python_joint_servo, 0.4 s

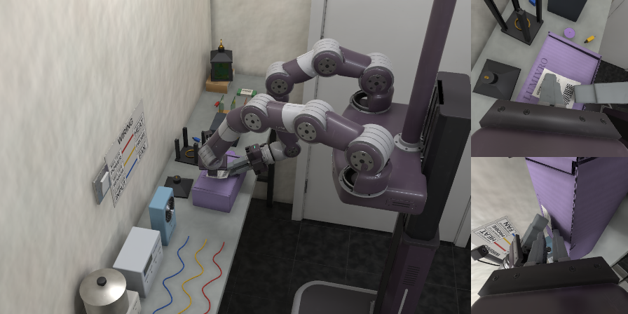R joints -7 73 36 89 -15 -87 -86, 495 -82 104, 87 35 -34, -37 2 -93, 16. L joints -17 79 9 61 74 34 53, 554 -83 98, 13 -60 -79, -98 -20 -1, 0. Torso joints 863. Base. Camera 143 1342 1382, 18 -75 -64, -97 -23 0
right.servo_j([-0.115, 1.271, 0.633, 1.548, -0.255, -1.522, -1.494])
right.gripper.move(0.016)
left.servo_j([-0.288, 1.372, 0.160, 1.068, 1.287, 0.594, 0.927])
left.gripper.move(0.000)
torso.move(0.863)
base.move(0.000, 0.000, 0.000)

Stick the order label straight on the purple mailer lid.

right.servo_j([-0.118, 1.257, 0.646, 1.568, -0.254, -1.541, -1.499])
left.servo_j([-0.289, 1.386, 0.157, 1.058, 1.283, 0.590, 0.932])
